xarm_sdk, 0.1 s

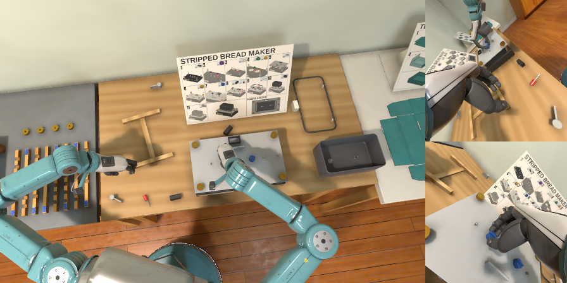R 555 -88 112, 0 0 -100, 89 46 0, 13, tips 15 32 124, 24 61 125, 5 59 125. L 420 242 143, 0 0 -100, -49 87 0, 35, tips 15 -22 124, 24 -72 125, 6 -72 125. Base. Camera 268 -124 1195, 31 8 -95, 26 -97 0
right.set_servo_cartesian([555.0, -88.5, 112.3, -179.8, -0.2, 117.5])
right.set_gripper_position(118)
right.move_thumb(15.1, 31.7, 123.7)
right.move_index(23.9, 60.8, 125.4)
right.move_middle(5.4, 59.3, 125.1)
left.set_servo_cartesian([419.9, 242.4, 143.0, -180.0, 0.0, -150.7])
left.set_gripper_position(307)
left.move_thumb(14.9, -21.9, 124.3)
left.move_index(23.7, -71.5, 125.1)
left.move_middle(6.3, -71.5, 125.1)
base.move(0.0, 0.0, 0.0)

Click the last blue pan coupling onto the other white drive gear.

right.set_servo_cartesian([555.3, -89.5, 111.8, -179.9, -0.2, 119.3])
right.set_gripper_position(0)
right.move_thumb(16.1, 48.3, 118.6)
right.move_index(22.1, 52.3, 122.3)
right.move_middle(5.4, 51.7, 121.9)
left.set_gripper_position(308)
left.move_thumb(15.5, -21.4, 124.3)
left.move_index(24.4, -71.6, 125.3)
left.move_middle(6.8, -71.6, 125.1)
base.move(-0.1, 0.1, 0.0)
